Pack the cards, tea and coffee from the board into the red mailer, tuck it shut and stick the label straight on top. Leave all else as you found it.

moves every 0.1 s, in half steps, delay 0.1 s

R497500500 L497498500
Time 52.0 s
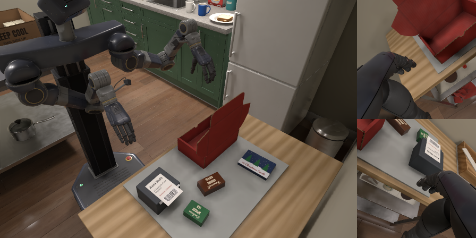C541 R446673430500600500563500423096t515488623i521606624m504606625r487607622l472604602e395678488 L528652509500600500437500578096t515512623i521394624m504394625r487393622l472396602e480660566

R497498500
R498496499
R501492496500500497500
R505490491499500494500e508502491
R506486487499500492500e511506483
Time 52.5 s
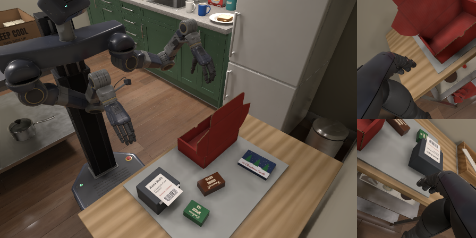C541 R447672430501600500564499423096t515488623i521606624m504606625r487607622l472604602e397678487 L528652509500600500437500578096t515512623i521394624m504394625r487393622l472396602e481660566

R507480485498500490500e514504480
R508476484499500489500e518502478
R511472480499500486500e519502474
R512468476496500486500e521502471
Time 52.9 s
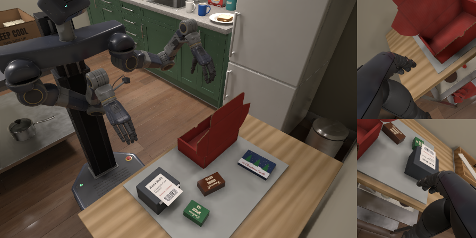C541 R450667426509600499563494423096t515488623i521606624m504606625r487607622l472604602e400679482 L528652509500600500437500578096t515512623i521394624m504394625r487393622l472396602e481660566

R511466473494500485500e522502464
R510462472495498483500e523504459
R510458469494498482500e524502455
R508456468491498482500e523504449
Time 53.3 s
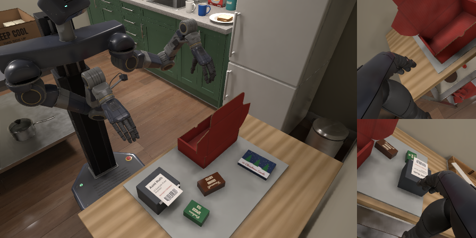C541 R453659420520598495562483424096t515488623i521606624m504606625r487607622l472604602e406679473 L528652509500600500437500578096t515512623i521394624m504394625r487393622l472396602e480660566

R506454467490496484500e521504445
R504452467488496483500e519502441
R504450467485496483500e516504436
R501452467484494485500e513504430
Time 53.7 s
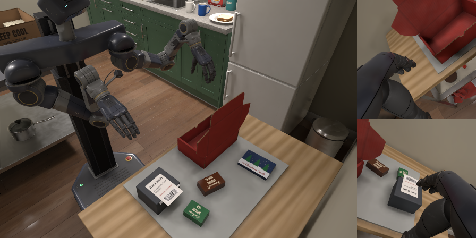C541 R456648412533594488561469427096t515488623i521606624m504606625r487607622l472604602e410680460 L528652509500600500437500578096t515512623i521394624m504394625r487393622l472396602e480660566

R497454469484492487500e508504427
R496458471483492489500e503504423
R493462474481492492500e497504421
R490468474479492494500e490504420
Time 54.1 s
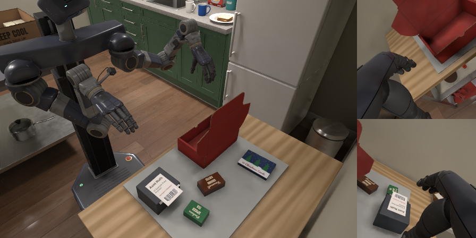C541 R456638405542588478562454436096t515488623i521606624m504606625r487607622l472604602e412680443 L528652509500600500437500578096t515512623i521394624m504394625r487393622l472396602e480660566

R488472477480490496500e484504418
R488480480479490501500e477502417
R487490481479490506500e470502419
R484500482480488509500e462502420
